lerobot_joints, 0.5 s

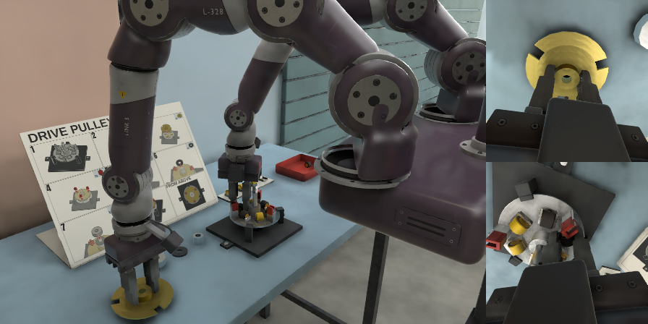R joints -35 47 29 76 0 27 -85, 419 65 907, 0 0 -100, 86 50 1, 20. L joints 32 47 31 92 0 10 -31, 368 378 867, -1 -1 -100, 0 -100 1, 34. Torso joints 823. Base. Camera -162 676 1344, 64 -68 -36, -73 -68 0
{"right_j1.pos": -35.4, "right_j2.pos": 47.4, "right_j3.pos": 29.0, "right_j4.pos": 76.5, "right_j5.pos": -0.1, "right_j6.pos": 26.6, "right_j7.pos": -84.6, "right_grip.pos": 21, "left_j1.pos": 31.6, "left_j2.pos": 46.6, "left_j3.pos": 31.5, "left_j4.pos": 91.8, "left_j5.pos": 0.1, "left_j6.pos": 10.4, "left_j7.pos": -31.4, "left_grip.pos": 36, "t1.pos": 822.6, "forward.pos": 0.0, "left.pos": 0.0, "turn_left.pos": 0.0}

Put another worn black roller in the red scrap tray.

{"right_j1.pos": -33.8, "right_j2.pos": 36.3, "right_j3.pos": 27.0, "right_j4.pos": 82.7, "right_j5.pos": -0.2, "right_j6.pos": 33.9, "right_j7.pos": -85.3, "right_grip.pos": 11, "left_j1.pos": 31.5, "left_j2.pos": 46.7, "left_j3.pos": 31.4, "left_j4.pos": 91.8, "left_j5.pos": 0.0, "left_j6.pos": 10.4, "left_j7.pos": -31.2, "left_grip.pos": 0, "t1.pos": 823.2, "forward.pos": 0.0, "left.pos": 0.0, "turn_left.pos": 0.0}
